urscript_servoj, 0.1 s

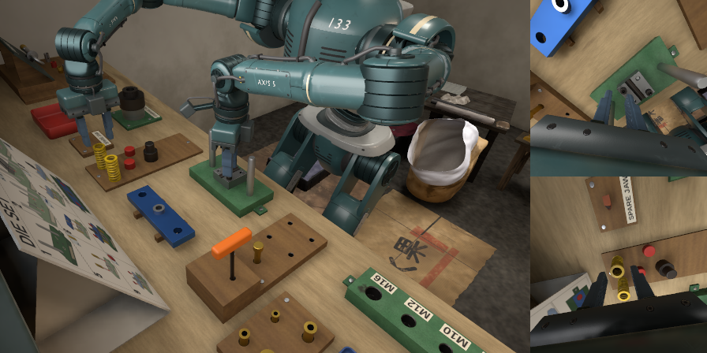R joints 101 37 -110 78 -78 79 -53, 551 -234 89, 0 0 -100, -100 -1 0, 42. L joints 103 21 -106 110 98 -75 -147, 380 32 87, 0 0 -100, -80 -60 0, 24. Torso joints 352. Base. Camera 796 547 573, -57 -55 -61, -74 67 7
servoj([1.7682, 0.6449, -1.9265, 1.3542, -1.3615, 1.3737, -0.9192]) # right
rq_move(158) # right
servoj([1.7946, 0.3653, -1.8483, 1.9143, 1.7051, -1.3162, -2.5705]) # left
rq_move(200) # left
set_torso([0.352])
set_base([0.000, 0.000, 0.0000])

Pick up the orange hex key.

servoj([1.7675, 0.6448, -1.9269, 1.3548, -1.3623, 1.3727, -0.9184]) # right
servoj([1.8882, 0.4494, -1.8424, 1.9000, 1.8019, -1.3591, -2.3110]) # left
rq_move(107) # left
